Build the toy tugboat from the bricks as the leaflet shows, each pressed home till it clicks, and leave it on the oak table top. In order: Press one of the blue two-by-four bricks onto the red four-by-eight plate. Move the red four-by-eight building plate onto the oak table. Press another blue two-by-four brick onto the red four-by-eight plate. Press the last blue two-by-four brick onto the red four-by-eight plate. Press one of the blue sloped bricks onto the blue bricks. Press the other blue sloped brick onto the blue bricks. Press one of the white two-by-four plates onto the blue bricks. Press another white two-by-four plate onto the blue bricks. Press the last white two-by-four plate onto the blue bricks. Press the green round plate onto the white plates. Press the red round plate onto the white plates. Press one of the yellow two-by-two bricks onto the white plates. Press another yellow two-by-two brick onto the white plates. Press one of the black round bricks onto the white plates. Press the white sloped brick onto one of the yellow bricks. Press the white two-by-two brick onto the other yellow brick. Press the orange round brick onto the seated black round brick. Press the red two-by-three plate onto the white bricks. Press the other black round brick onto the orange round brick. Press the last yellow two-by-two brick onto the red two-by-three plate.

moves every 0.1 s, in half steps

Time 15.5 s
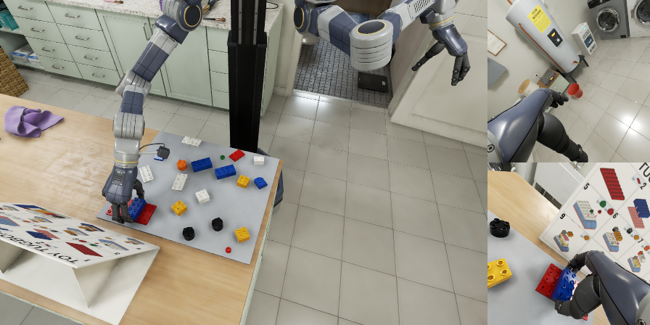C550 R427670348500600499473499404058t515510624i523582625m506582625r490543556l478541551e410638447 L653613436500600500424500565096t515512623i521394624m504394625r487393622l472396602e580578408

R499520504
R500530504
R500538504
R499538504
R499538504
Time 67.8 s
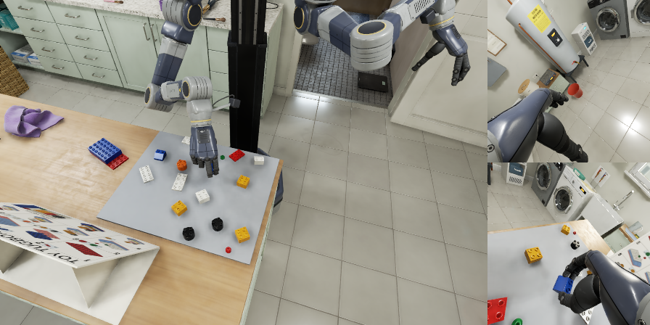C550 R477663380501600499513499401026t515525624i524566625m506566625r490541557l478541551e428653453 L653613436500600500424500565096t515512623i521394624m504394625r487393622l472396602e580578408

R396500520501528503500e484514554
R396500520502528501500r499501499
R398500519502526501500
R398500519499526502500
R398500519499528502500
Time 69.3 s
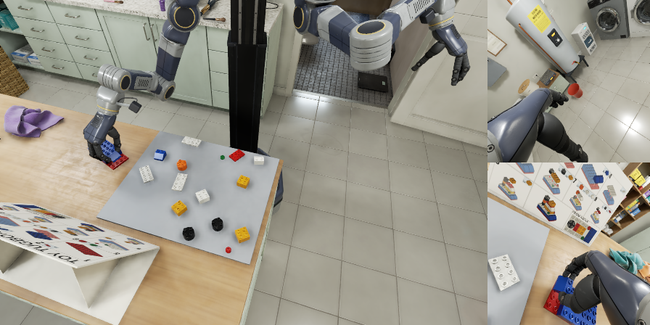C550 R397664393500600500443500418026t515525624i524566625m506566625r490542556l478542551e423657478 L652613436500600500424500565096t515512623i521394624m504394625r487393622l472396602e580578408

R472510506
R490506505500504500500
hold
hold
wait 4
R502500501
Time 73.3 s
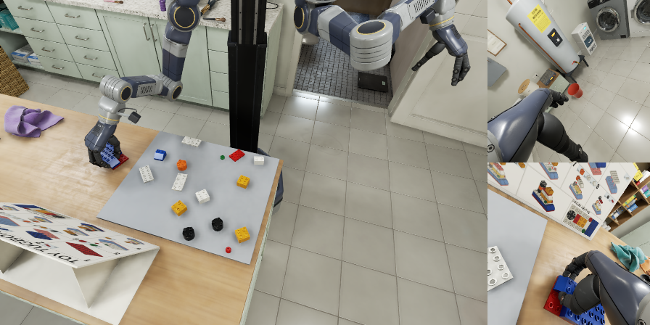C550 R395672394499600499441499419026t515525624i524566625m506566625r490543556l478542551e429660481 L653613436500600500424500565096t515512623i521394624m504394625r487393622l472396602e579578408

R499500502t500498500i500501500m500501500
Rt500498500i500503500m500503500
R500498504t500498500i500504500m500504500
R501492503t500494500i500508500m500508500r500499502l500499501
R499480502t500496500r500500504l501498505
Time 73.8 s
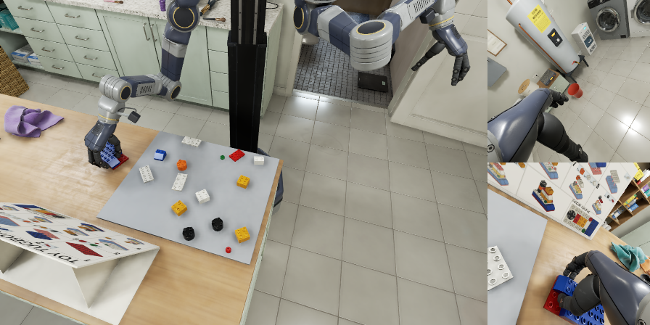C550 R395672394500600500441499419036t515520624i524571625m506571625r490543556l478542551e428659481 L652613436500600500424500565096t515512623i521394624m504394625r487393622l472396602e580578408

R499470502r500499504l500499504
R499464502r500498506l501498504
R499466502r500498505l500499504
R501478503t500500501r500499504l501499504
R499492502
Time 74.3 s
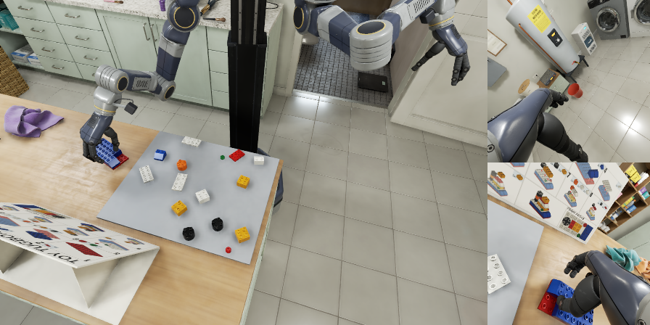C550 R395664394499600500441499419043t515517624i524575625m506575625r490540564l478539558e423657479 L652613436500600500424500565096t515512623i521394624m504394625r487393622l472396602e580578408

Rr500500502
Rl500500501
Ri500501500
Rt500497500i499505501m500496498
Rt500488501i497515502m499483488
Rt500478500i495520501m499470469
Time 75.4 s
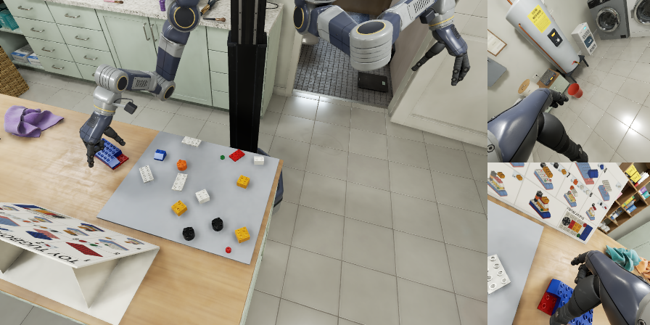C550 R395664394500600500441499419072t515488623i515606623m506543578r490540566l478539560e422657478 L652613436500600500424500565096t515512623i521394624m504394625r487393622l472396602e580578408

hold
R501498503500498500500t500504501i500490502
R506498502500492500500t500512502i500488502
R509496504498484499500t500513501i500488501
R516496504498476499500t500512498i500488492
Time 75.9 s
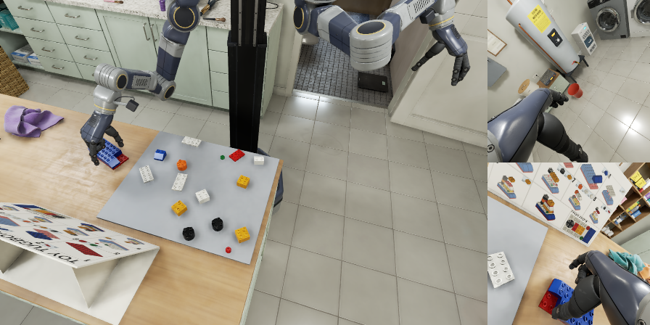C550 R397663394500600499448499415052t515500625i515592625m506543575r490540566l478539560e423657479 L652613436500600500424500565096t515512623i521394624m504394625r487393622l472396602e580578408

R521498506500470500500t500509493i500489488
R524500505500466500500t500511486i501488483
R524500505498464499500t501511485i501490489e495498513
R524498505498464499500t501512489i500497495e493496512
R523498507500464500500t500505495i500497499
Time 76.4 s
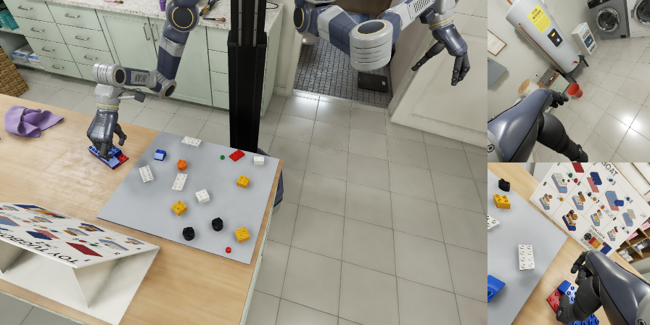C550 R403663395500600498479498402027t516518608i516576608m506543575r490540566l478539560e423657482 L652613436500600500424500565096t515512623i521394624m504394625r487393622l472396602e580578408

R523500507500464500500t500502498i500497500
R524500505500464500500t500501499i500498499
R524500505500466500500t501506498i501495498m500500498r500500498l500501498
R522500504500466500500t500501500i500498500m500500499r500500499l501500500
R522500504498464499500t500503499i500496499m500500498r500500499l501500499
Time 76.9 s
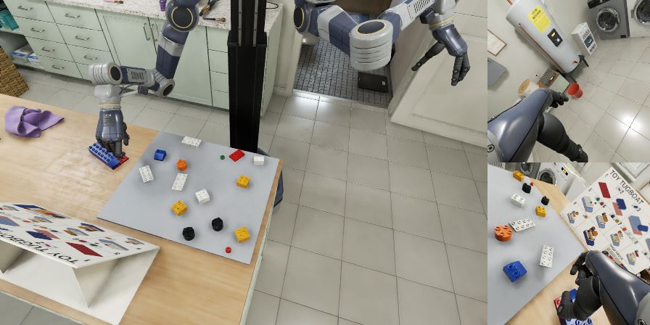C550 R410663396500600498513498401021t516522606i517571607m506543573r490540565l479539559e421656483 L652613436500600500424500565096t515512623i521394624m504394625r487393622l472396602e579578408

R523498507498464499500t500499501i500502501m500500501r500500501l500500501
R523498507501464498500l500500501
R524500505501464498500
R524500505500466500500t500499500
R524500505500466500500e480488497
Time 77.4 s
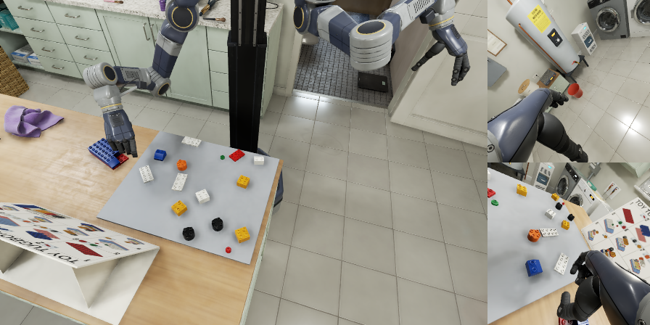C550 R417663397501600498545498411022t516521607i517573608m506543574r490540566l479539560e418655482 L652613436500600500424500565096t515512623i521394624m504394625r487393622l472396602e580578408

R523500507500464500500e476486495
R521498506498464499500
R524498505499464497500
R524500505501466498500
R524500505500466500500
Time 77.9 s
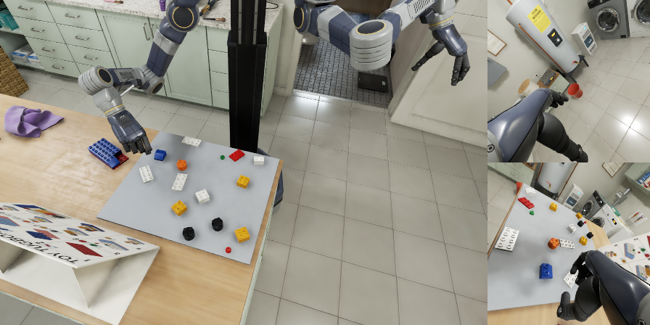C550 R423663398502600498573498431022t517521606i517573608m506543574r490540566l479539560e413651480 L652613436500600500424500565096t515512623i521394624m504394625r487393622l472396602e580578408

R524500505500464500500
R524498505500464500500
R524498505501464498500
R524500505499464497500
R522500504498466499500
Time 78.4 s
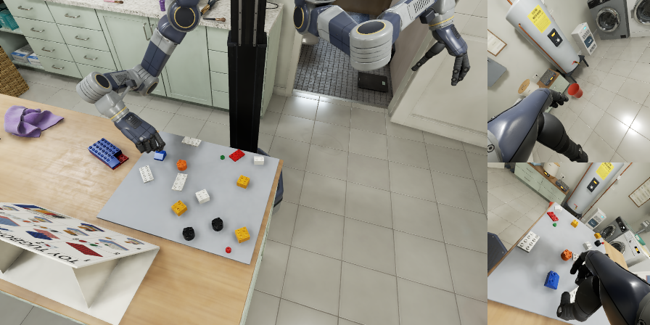C550 R430663399503600499592497460022t517521606i517573608m506543574r490540566l479539560e409648474 L652613436500600500424500565096t515512623i521394624m504394625r487393622l472396602e580578408

R521506506500468500500
R518514505500472500500
R511528504500484500500e499500497
R506538502e505506508
R499526502500500500500
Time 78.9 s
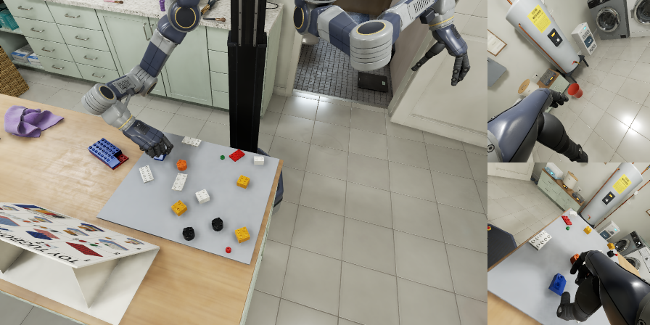C550 R433670400503600500597497476022t517521606i517573608m506543574r490540566l479539560e408648473 L652613436500600500424500565096t515512623i521394624m504394625r487393622l472396602e580578408

R499508502
hold
hold
R499504502
R499512502
R501514503
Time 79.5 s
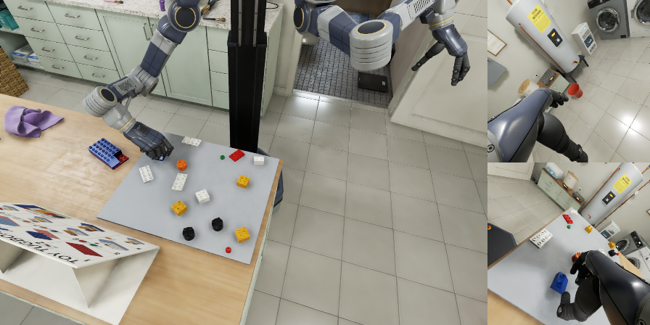C550 R433672400503600499597497476022t517521606i517573608m506543574r490540566l479539560e409648473 L652613436500600500424500565096t515512623i521394624m504394625r487393622l472396602e580578408

R501512503
R499508502
R499506502
hold
hold
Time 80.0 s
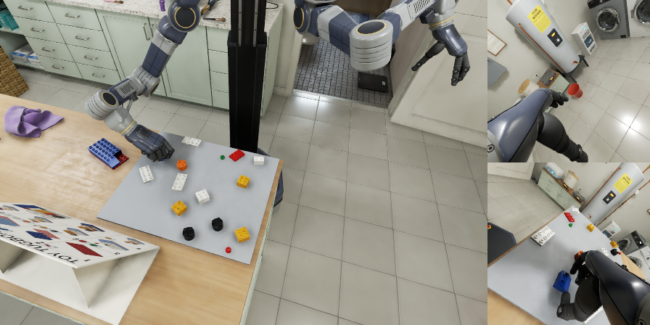C550 R433674400503600499597497476022t517521606i517573608m506543574r490540566l479539560e410649474 L652613436500600500424500565096t515512623i521394624m504394625r487393622l472396602e580578408

hold
Rt500505500i500495500
hold
Rt501504500i501495500
Rt501502500i501495500
Ri501495500
Rt500498500i500499500
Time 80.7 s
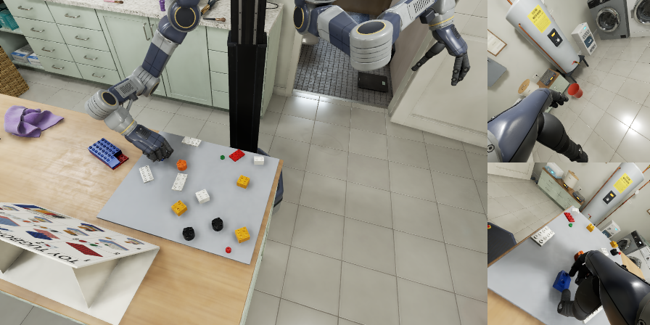C550 R433674400503600499597497476015t517525607i518566608m506543574r490540566l479539560e410649474 L652613436500600500424500565096t515512623i521394624m504394625r487393622l472396602e580578408

Rt500501499i500498499m500500499r500500499l500500499
Rt500503498i500497498m500500497r500500497l501500497
R499490502t500504498i500495498
R499474502t500504499m500500497r500500497l501501497
R497462503500496500500m500500497r500500497l500500497
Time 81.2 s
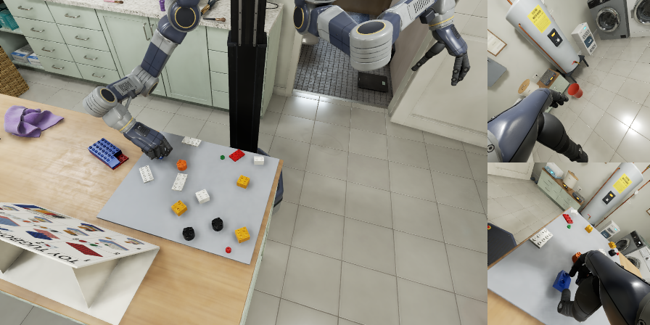C550 R433670400503600499597497476015t518526607i517567608m506543571r490540562l479539556e409648473 L652613436500600500424500565096t515512623i521394624m504394625r487393622l472396602e580578408

R490460503500488500500m500500497l500500498
R480470501500478500500m500500497r500500497l500500498e467468479
R472488500500470500500e458458480
R470498501500466500500m500500497r500501498l500501498e458452480
R469500503501466498500e461450479
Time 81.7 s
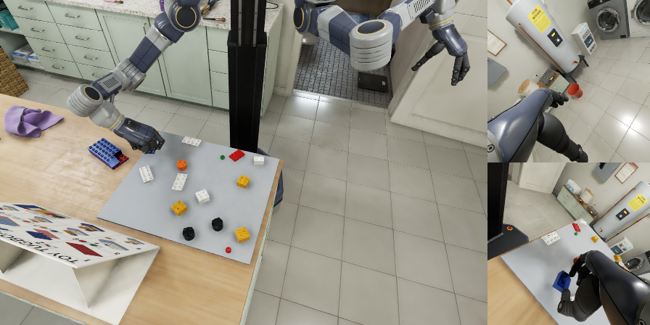C550 R427665400503600500600497501015t517525607i517566608m506543566r490541559l479540553e400639468 L652613436500600500424500565096t515512623i521394624m504394625r487393622l472396602e580578408

R469500503501466498500e464450477
R470498501500464500500m500501499r500501499l500501499e467450474
R470498501500464500500e472448472
R470498501500464500500e478450472
R469500503500466500500e481450471
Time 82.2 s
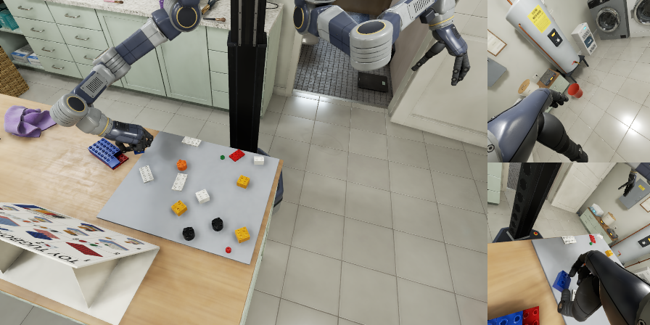C550 R418665400503600501594497535015t517525607i517566608m506544565r490542558l478541552e392625461 L652613436500600500424500565096t515512623i521394624m504394625r487393622l472396602e580578408

R470500501499466502500e484450468
R468498500499464502500e490454470
R470498501500464500500e493454469
R470500501500466500500e494454470
R470500501500466500500e499456470
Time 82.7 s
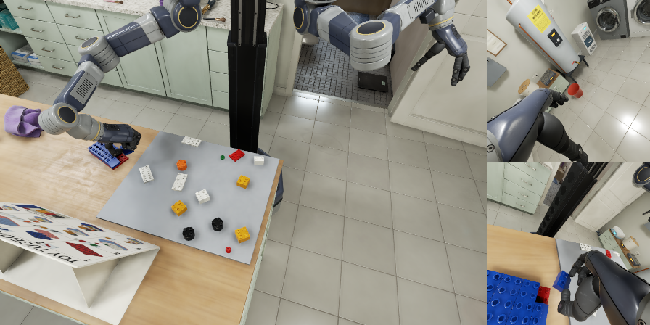C550 R409666399502600502577497564015t517525607i517566608m506544565r490542558l478541552e389612454 L652613436500600500424500565096t515512623i521394624m504394625r487393622l472396602e580578408

R471498502500466500500e501458470
R473498503499468502500e501460475
R480502503499474502500e503470475
R484508502500482500500e505482482
R490510503500490500500e504492489
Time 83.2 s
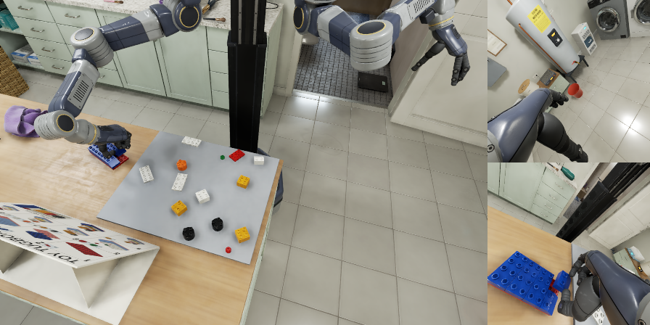C550 R403667399502600502560497580015t517525607i517566608m506544565r490542558l478541552e389603448 L652613436500600500424500565096t515512623i521394624m504394625r487393622l472396602e580578408

Re503496493
hold
hold
R502502501499498504500
R502506501498496506500e501490492
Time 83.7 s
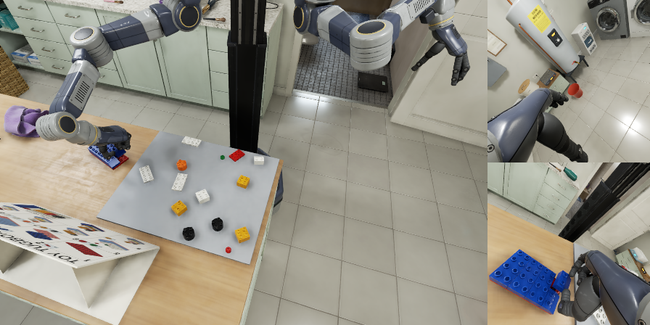C550 R403668399500600502558499581015t517525607i517566608m506544565r490542558l478541552e389603447 L652613436500600500424500565096t515512623i521394624m504394625r487393622l472396602e580578408

R504510501e502488490
R501514503t499503498e503496493
R499516502e504504495
R499516502e505506493
R499512502
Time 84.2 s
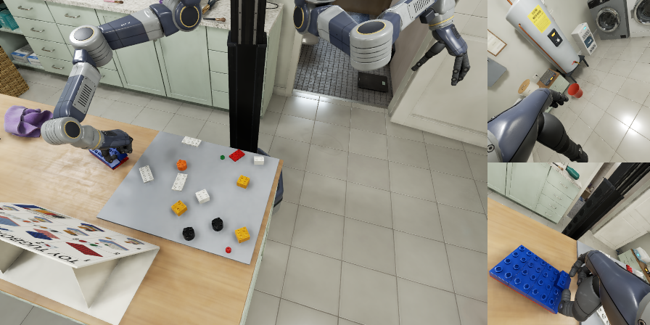C550 R403672399499600502558499582015t517526607i517566608m506544565r490542558l478541552e390602446 L652613436500600500424500565096t515512623i521394624m504394625r487393622l472396602e580578408

R499508502
R497504503
R499502504
R499502502
R499504502
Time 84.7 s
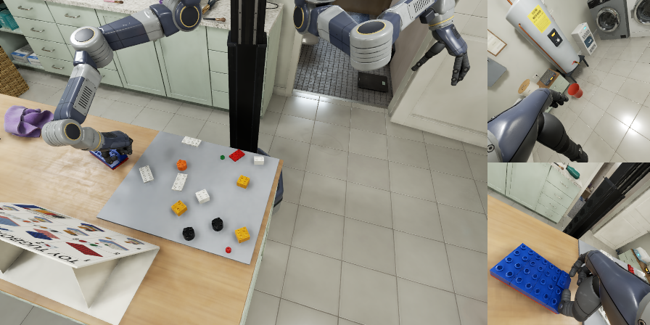C550 R402673399499600502558499582015t517526607i517567608m506544565r490542558l478541552e390602446 L652613436500600500424500565096t515512623i521394624m504394625r487393622l472396602e580578408

R501504503
R501504503
R501506503
hold
hold
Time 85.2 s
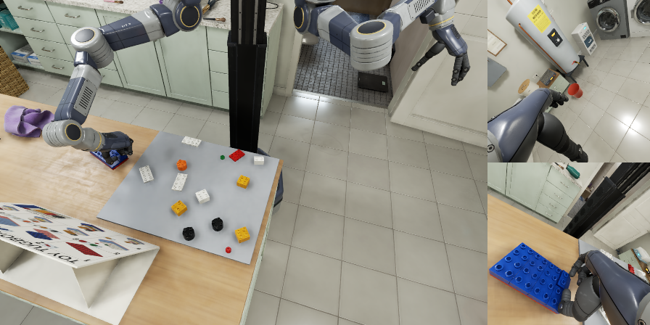C550 R403674399499600501558499582015t517526606i517567608m506544565r490542558l478541552e390603446 L652613436500600500424500565096t515512623i521394624m504394625r487393622l472396602e580578408

hold
R501502503t500501499i501497499
R501500503t500500501i500499500
Rt500498500i500502500
R499498502t499497501i499503500
Rt500496501i500504500
R499494502t500497500i500502500
R501488503i500501500
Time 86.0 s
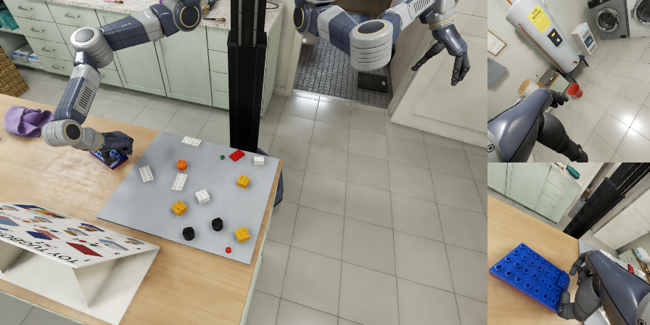C550 R402673399499600502558499582021t517522607i517570608m506544565r490542558l478541552e390603446 L652613436500600500424500565096t515512623i521394624m504394625r487393622l472396602e580578408

R501484503t500501499i500501500m500499503r500500502l500500502
R501484503m500499506l500500503
R501486503m500499507r500497504l500499503
Ri500500499m500500506r500497504
R499496502l501498503
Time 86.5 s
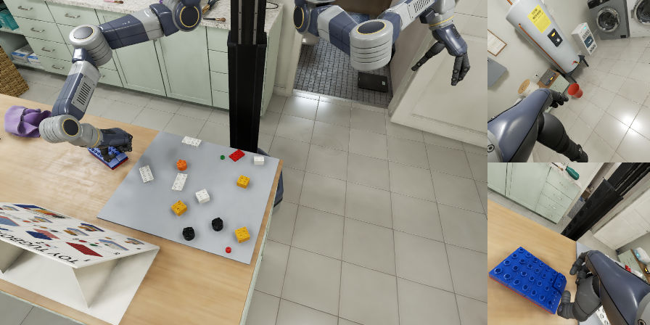C550 R403670399499600502558499582019t517523606i517571608m506543573r490539562l478540555e389601447 L652613436500600500424500565096t515512623i521394624m504394625r487393622l472396602e580578408

Rr500500502l501499504
Rm500500501
Rt501504500i500496500r500501503l500500502
R499500504t501505500i500495500
R496500505501502498500
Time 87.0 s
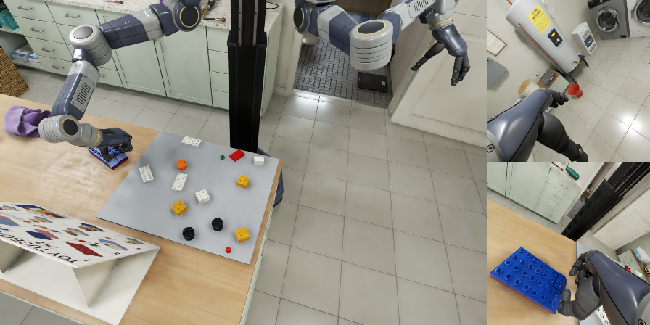C550 R402670399499600502558499582014t517526606i517567607m506543574r490540566l479539559e389601447 L652613436500600500424500565096t515512623i521394624m504394625r487393622l472396602e580578408

R496500505i500495500
R496500505t500501500i501495500
R496500505t500502500i501495500
R496500505501502498500t500503500i501495500
R495500507t500504500i500495500
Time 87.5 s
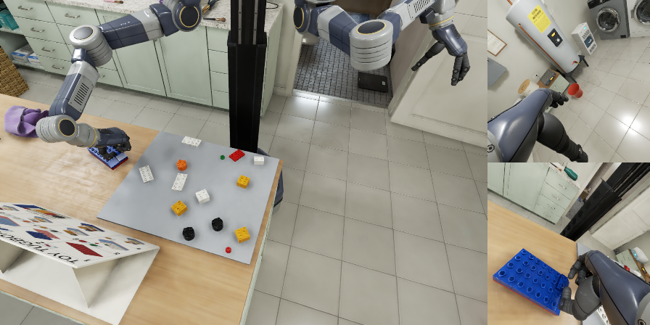C550 R401670400501600502559498581007t517530606i518560608m506543574r490540566l479539559e389602447 L652613436500600500424500565096t515512623i521394624m504394625r487393622l472396602e580578408

R496500505i500495500
R496502505501500498500t500503500
R496502505t500503500
R499502504t500504500
R499506502t500504500
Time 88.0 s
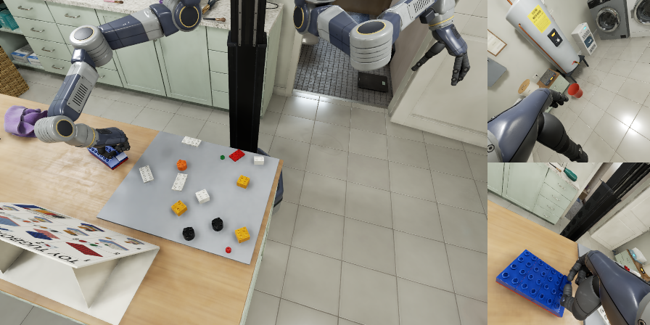C550 R400671401502600503559497581000t517535606i519557608m506543574r490540566l479539559e389602448 L652613436500600500424500565096t515512623i521394624m504394625r487393622l472396602e580578408

R499512502t500500499i500499499
R501518503t501501499i501496499m500500498r500501498l500500499
R502524501m500500497r500500497l501500497
R500524500t500501500i500498500m500500497
R498524499m500500497r500500497l501501497
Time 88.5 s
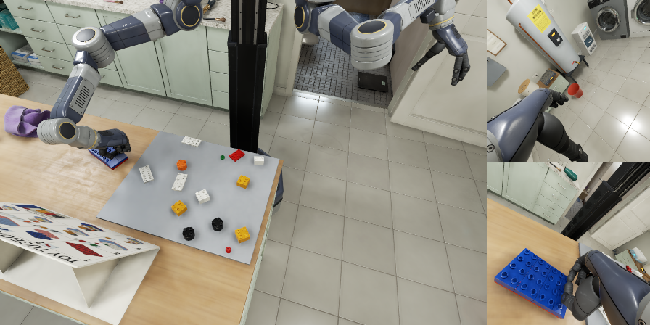C550 R400673401502600503559497580000t518538603i520553604m506543571r490540563l479539557e390604447 L653614436500600499424500565096t515512623i521394624m504394625r487393622l472396602e580578408

R496522499m500500497r500500497
R496512499m500500497r500500497l500500498e501498498
R496502499m500500497r500500497l500500498e498490499
R496494499e498492499
R497488501t500500501m500501498r499501498l500501498
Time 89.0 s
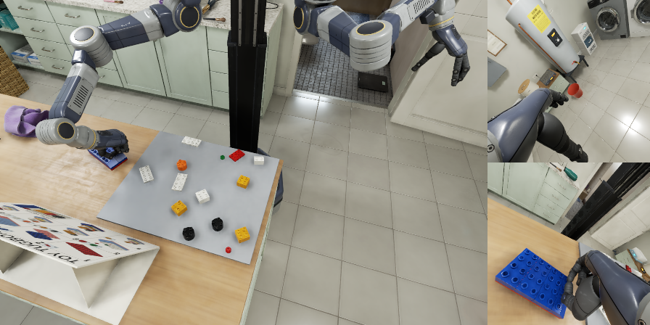C550 R400672400502600503559497581000t518538604i519553606m506543566r491540559l479540554e389602447 L652613435500600500424500565096t515512623i521394624m504394625r487393622l472396602e579578408

R501488503m500501498
Rt499500502i499503502m500500507r500500507l500499506
R501496503
hold
R502496501500502500500t500496500i499505500
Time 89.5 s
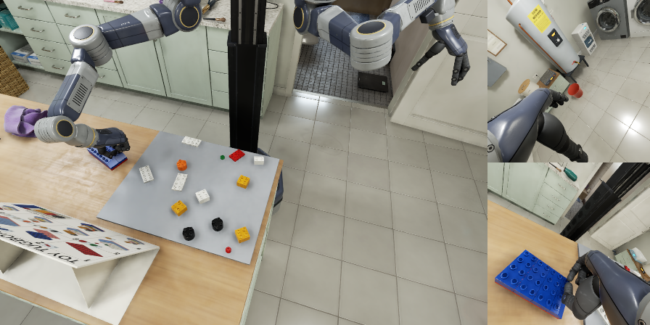C550 R400671401502600503559497580000t517538606i519556608m506543573r490540566l479539559e389602447 L652613436500600500424500565096t515512623i521394624m504394625r487393622l472396602e580578408

R510482497500506500500t500488500i498512500m500500502
R520468493500512500500t500490500i499511500
R541474483500522500500t500492500i499507500
R557490475498532499500
R565498469498536499500e505510491
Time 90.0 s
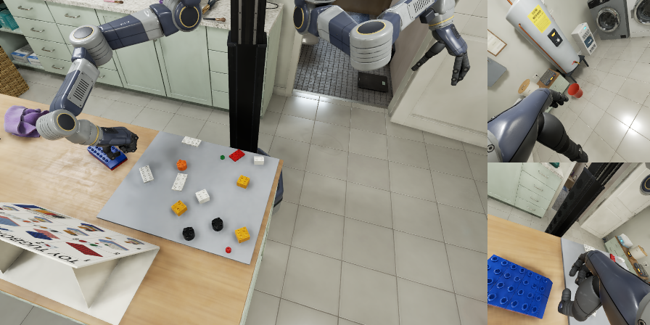C550 R410666396502600502574497567015t517526606i517568608m506543574r490540566l479539559e389602448 L652613436500600500424500565096t515512623i521394624m504394625r487393622l472396602e580578408

R565500469500536500500e506506490
R565500469500538500500
R565498469498538499500
R567498470498538499500
R567498470500538500500e506512496
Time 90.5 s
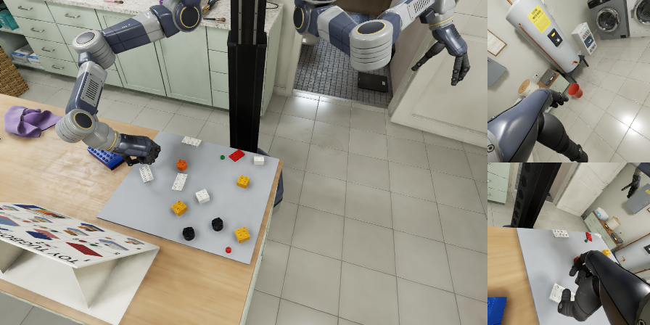C550 R429666387502600501593497536015t517526606i517568608m506543574r490540566l479539559e390605446 L652613436500600500424500565096t515512623i521394624m504394625r487393622l472396602e580578408

R565500469498538499500e505506493
R565500469498536499500
R565500471498536499500
R565498471498538499500
R560498472498536499500e508506490
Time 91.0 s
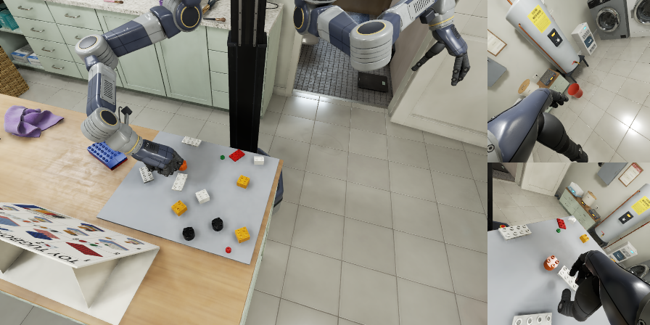C550 R447666378502600500600498502015t517526606i517568608m506543574r490540566l479539559e392608445 L652613436500600500424500565096t515512623i521394624m504394625r487393622l472396602e580578408

R554502476498530499500e509502486
R539516483500522500500e509506488
R523526492500514500500e509516493
R510518497e505512498
Re503504499
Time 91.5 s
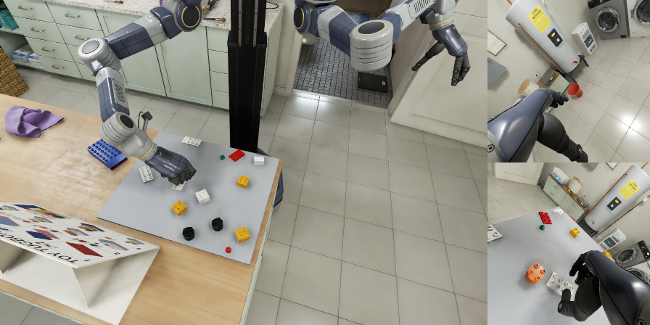C550 R454670374502600500599498487015t517526606i517568608m506543574r490540566l479539559e394609443 L652613436500600500424500565096t515512623i521394624m504394625r487393622l472396602e580578408

R499500502498500499500
hold
R499500502
R499508502
R499516502
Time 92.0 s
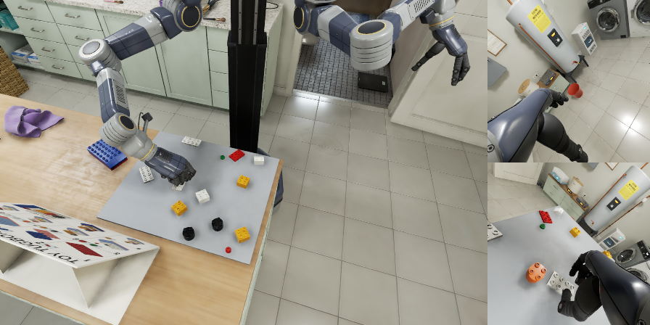C550 R454672374503600500599497487015t517526606i517568608m506543574r490540566l479539559e394610443 L652613436500600500424500565096t515512623i521394624m504394625r487393622l472396602e580578408

R499520502
R499518502
R501512503
R499506502
R499502502500502500500
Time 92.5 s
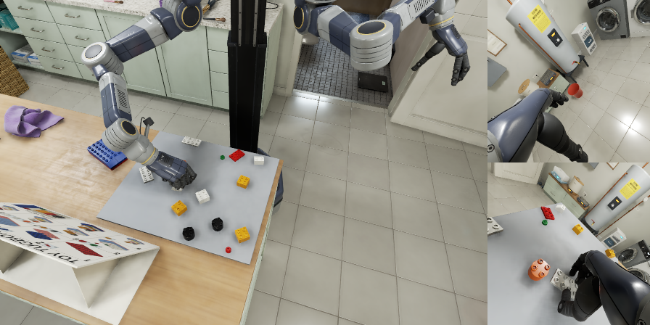C550 R454675374503600500599497487015t517526606i517568608m506543574r490540566l479539559e395613443 L652613436500600500424500565096t515512623i521394624m504394625r487393622l472396602e580578408

R499500502
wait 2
R499500502t501505500i501495500
R499502502
Rt500504500i500495500
Rt500502500i501495500
